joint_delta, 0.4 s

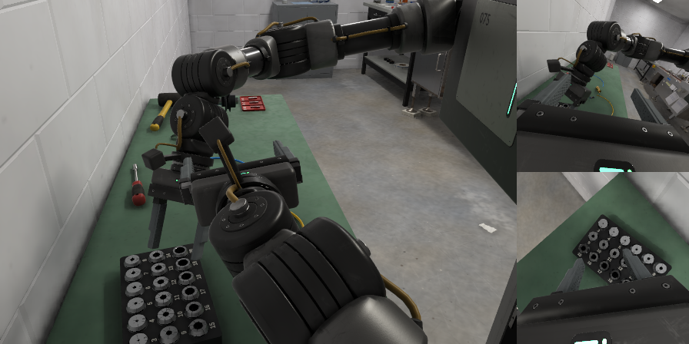R joints 79 1 -83 67 -61 -7 -104, 604 103 147, 15 49 -86, 96 -29 0, 70. L joints 32 45 -20 119 -48 16 -107, 497 140 326, 24 -97 -7, -96 -25 13, 110. Torso joints 823. Base. Camera 426 628 564, 7 -88 -46, -100 -8 0

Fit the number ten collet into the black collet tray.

done
